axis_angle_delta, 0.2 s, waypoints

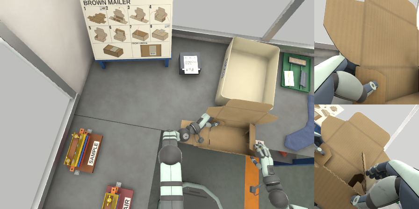R 456 -135 900, 58 30 -76, 79 2 61, 53, tips 13 17 106, 16 81 106, 3 84 104, -10 92 101. L 597 34 864, 11 -93 -35, -93 3 -38, 0, tips 17 -34 101, 18 -50 105, 4 -44 102, -10 -41 100. Base. Camera 304 302 1827, 32 6 -94, 17 -98 0

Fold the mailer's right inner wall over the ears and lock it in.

right position: 0.5 0.1 0.0; rotation: -0.69 -0.37 0.62 2.0; gripper: 1.7; thumb: 0.1 1.7 -0.5; index: 0.1 -2.3 -0.1; middle: 0.0 -1.7 0.0; ring: 0.0 -1.0 0.1
left position: -0.3 -0.2 -0.4; rotation: 0.18 -0.97 -0.16 3.1; gripper: 0.0; thumb: -1.0 -2.0 -1.1; index: -0.2 2.3 -1.2; middle: 0.0 0.3 -0.1; ring: 0.0 0.0 0.0
base: 0.0 0.0 0.0
